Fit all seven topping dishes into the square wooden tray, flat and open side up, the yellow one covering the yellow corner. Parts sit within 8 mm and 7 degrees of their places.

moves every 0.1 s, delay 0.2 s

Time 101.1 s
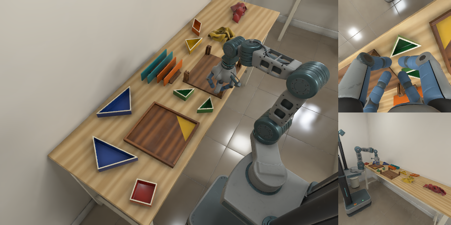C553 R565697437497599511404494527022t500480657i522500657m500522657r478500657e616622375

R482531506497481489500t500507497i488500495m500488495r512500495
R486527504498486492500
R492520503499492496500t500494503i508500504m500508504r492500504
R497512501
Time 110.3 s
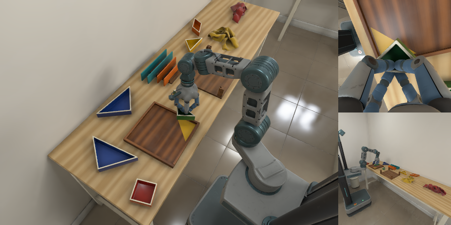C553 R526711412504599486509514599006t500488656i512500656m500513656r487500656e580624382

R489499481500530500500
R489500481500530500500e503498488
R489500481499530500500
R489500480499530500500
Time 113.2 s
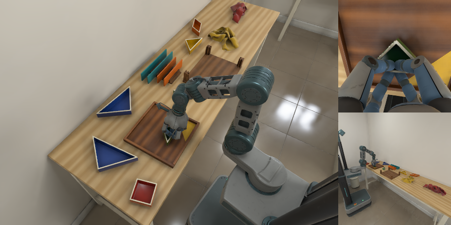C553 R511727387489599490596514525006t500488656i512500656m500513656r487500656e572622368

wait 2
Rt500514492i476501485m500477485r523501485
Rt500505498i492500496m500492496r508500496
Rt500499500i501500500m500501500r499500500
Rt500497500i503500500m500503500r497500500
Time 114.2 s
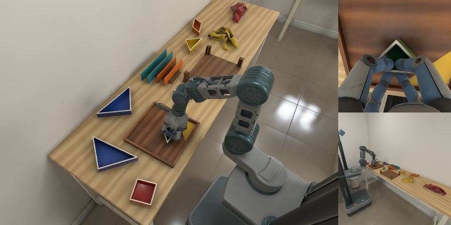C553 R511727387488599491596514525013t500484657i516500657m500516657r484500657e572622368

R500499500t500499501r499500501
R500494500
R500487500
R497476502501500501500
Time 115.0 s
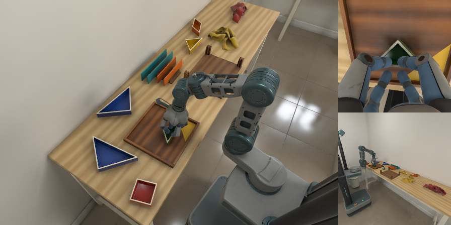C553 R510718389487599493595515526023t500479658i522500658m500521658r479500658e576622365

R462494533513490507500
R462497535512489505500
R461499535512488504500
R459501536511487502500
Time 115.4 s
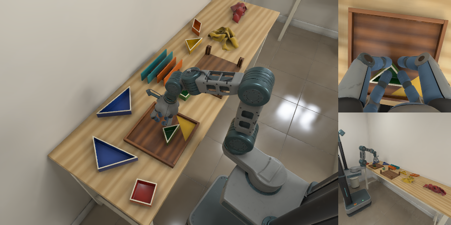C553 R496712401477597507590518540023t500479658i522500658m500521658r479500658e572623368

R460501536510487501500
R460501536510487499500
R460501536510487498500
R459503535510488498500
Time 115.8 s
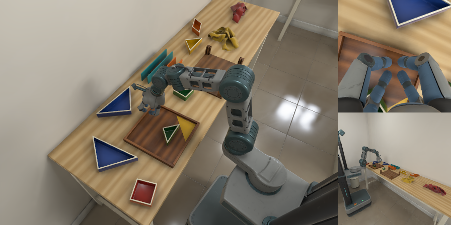C553 R479712416472595517580513558023t500479658i522500658m500521658r479500658e558626374

R460506535510490498500
R465511531510492498500
R471516526509494498500
R481516517506496499500
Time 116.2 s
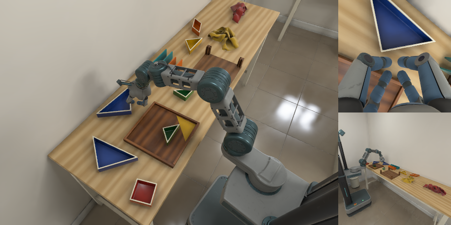C553 R462713431472593524569501572023t500479658i522500658m500521658r479500658e541636381

R491514509
R498508503
hold
R500501500
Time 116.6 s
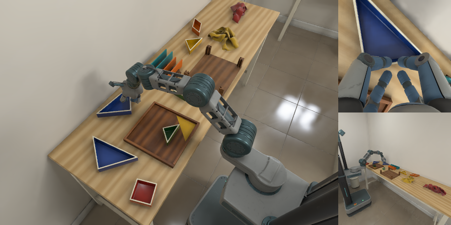C553 R453719439473591530564494576023t500479658i522500658m500521658r479500658e532645383

hold
R500501500
R500504500
R500508500
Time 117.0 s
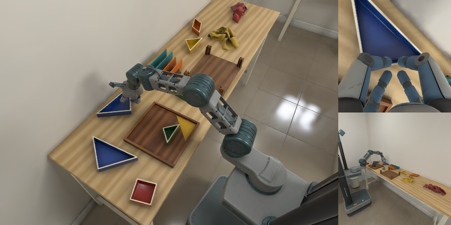C553 R453719439473591531564494576023t500479658i522500658m500521658r479500658e532645383

R500514500
R500518500
R500519500
R500516500
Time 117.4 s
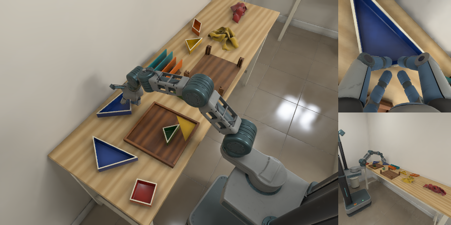C553 R453724439473591531565494576023t500479658i522500658m500521658r479500658e531646384

R500512500
R500508500
hold
R501501500
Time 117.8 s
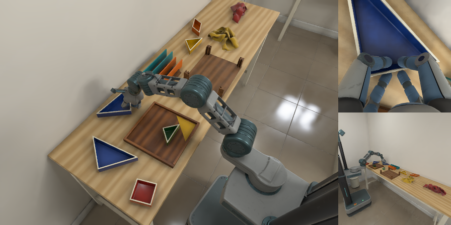C553 R453730439473591531564494576023t500479658i522500658m500521658r479500658e530648385

hold
R500500500
Rt500505500i494500500m500495500r505500500
hold
Rt500506500i494500500m500495500r505500500
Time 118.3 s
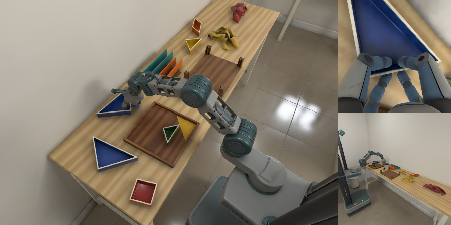C553 R453731439473591531564494576023t500479658i522500658m500521658r479500658e530648385

Rt500506500i494500500m500494500r501500500
Rt500506500i499500500m500495500
Rt500501500i499500499m500494500
Rt500508495i485500492m500488493r515500493
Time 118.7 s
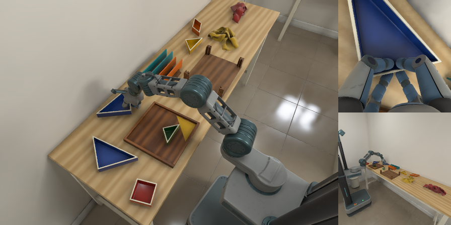C553 R453731439473591531564494576011t500485658i517500659m500516658r482500658e530648385

Rt500516489i473500483m500476484r527500484
R500499500t500523485i465500476m500468476r534500477
R500493500t500521486r531500478
R500486500m500470478r531500479
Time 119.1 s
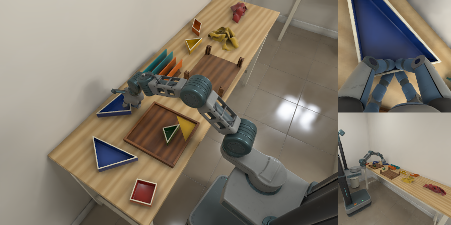C553 R453731439473591531564494576006t500488657i514500658m500513657r485500657e530648385

R502474497501497500500
R505464492500493501500i468500478r530500480
R511464481500485501500
R518472474500477500500
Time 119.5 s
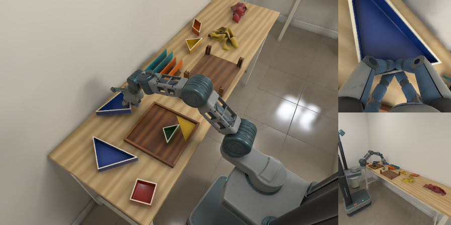C553 R454726438473591531563493577005t500488656i513500657m500512657r486500656e531646384

R519483471500473500500
R518490473499471500500
R516495474499471500500
R516497476499471500500
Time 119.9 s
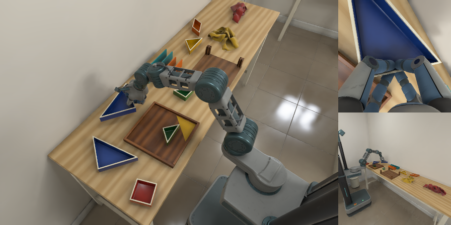C553 R459714429465591522538492592005t500488656i513500657m500512657r486500656e543635381

R515498476499470500500
R515499477499470500500
R515500476499470500500
R515500476499470500500
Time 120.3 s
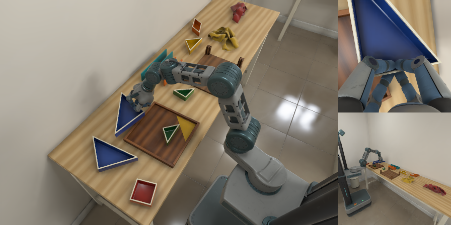C553 R466713418459591506497492600005t500488656i513500657m500512657r486500656e553631383

R515500476499471500500e509501512
R515501475499471500500
R516501474499471500500
R516502474498472500500
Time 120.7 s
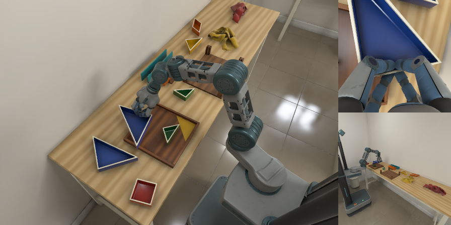C553 R472713407461591489456492589005t500488656i513500657m500512657r486500656e558630386

R515503475498476500500
R513504479499481500500
R510505484499487499500
R506505490499492499500
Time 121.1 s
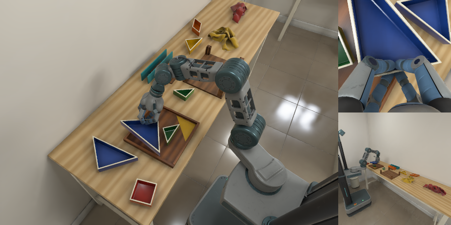C553 R479714396468591474425492566005t500488656i513500657m500512657r486500656e560630388

R503504496
R501501498
hold
hold
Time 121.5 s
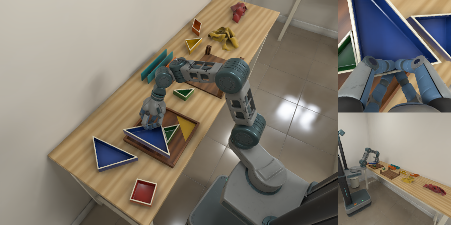C553 R482716391473591470417493555005t500488656i513500657m500512657r486500656e560631387

R500503500500499500500i468499478m501469477r529499481
R501507500
R501510500500499500500
R501511500
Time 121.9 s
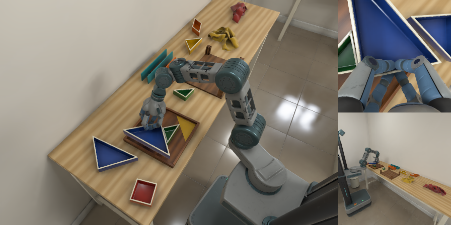C553 R482716391473591470416493554005t500488656i513500657m500512657r486500656e559631387

R502511501
R503510501
R504508501
R504506501
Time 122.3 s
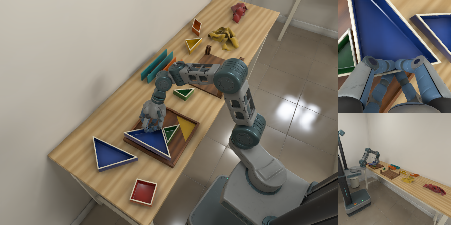C553 R482721391473592470416493554004t500488656i513500657m500512657r486500656e558631388

R503506501
R502505501
R501506500
R500507500t500520487i468499478m501469477r529499481
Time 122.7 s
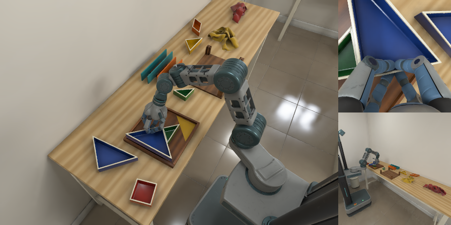C553 R483725391473592470416493554004t500488656i513500657m500512657r486500656e558632389

R500506499i468499478m501469477r529499481
R500505499i468499478m501469477r529499481
R501503499i468499478m501469477r529499481
R501502500i468499478m501469477r529499481
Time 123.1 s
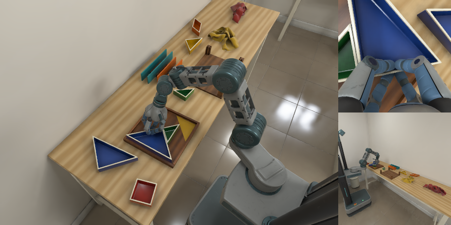C553 R483728391473592470416493554005t500488656i513500657m500512657r486500656e557632389

Ri468499478m501469477r529499481
Ri468499478m501469477r529498481
Ri468498478m501469476r529498481
Ri468498478m501469476r529498481
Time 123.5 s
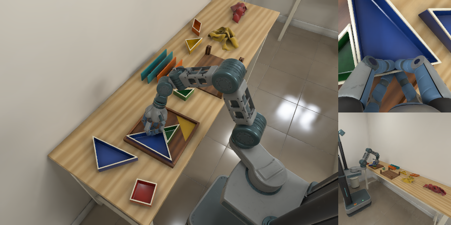C553 R483729391473592470416493554004t500488656i513500657m500512657r486500656e557633389

R500500500500500500500t500515491i475499485m501476484r522499487
Rt500505497i491500495m500491495r508500496
Rt500499500i501500500m500501500r499500500
Rt500497500i503500500m500503500r497500500
Rt500495500i505500500m500505500r495500500
Rt500493500i506500499m500507500r493500500
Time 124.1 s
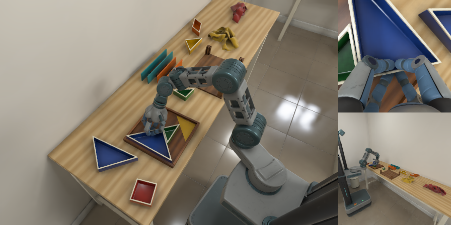C553 R483729391473592471416492554008t500486657i515500658m500514657r485500657e557633389

Rt500493500i506500499m500508500r492500500
Rt500496501i503500500m500505501r496500501
R500499500m500502501r500500501
R500494500
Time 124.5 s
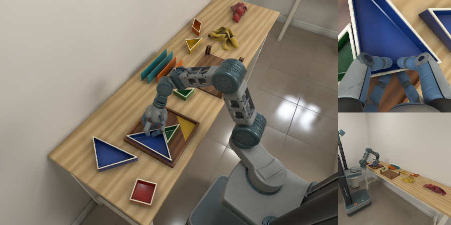C553 R483729391473592470416492554023t500479657i521500657m500521657r478500657e557633389

R500487499i499500500m500499500
R497476496501502500500
R493468492503506499500
R484470482506514498500
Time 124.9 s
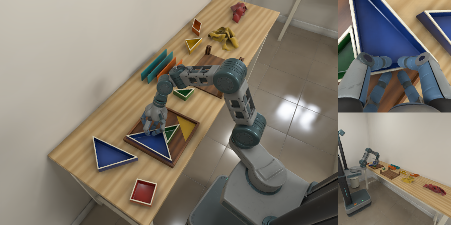C553 R483725391473592470416492554024t500478658i522500657m500522658r478500658e558632389

R476479472507521497500
R472488467506526496500
R473494469504528497500
R474497471501529499500
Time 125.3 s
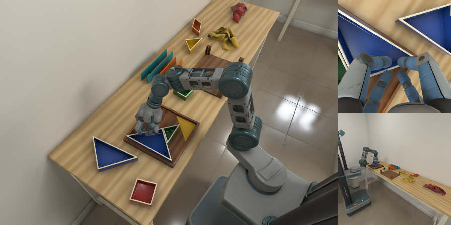C553 R476714383471594484430490571024t500478658i521500657m500521658r478500658e560627378

R475499472499529500500
R475500472498529500500
R475500472497529501500
R475500472496529501500
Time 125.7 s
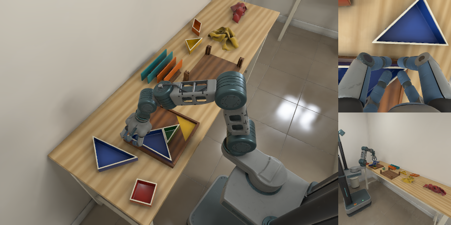C553 R465713371469595497465491593024t500478658i521500657m500521658r478500658e553627366

R475500472496529501500
R474503471497528502500
R473505470498527502500
R475508472499523502500
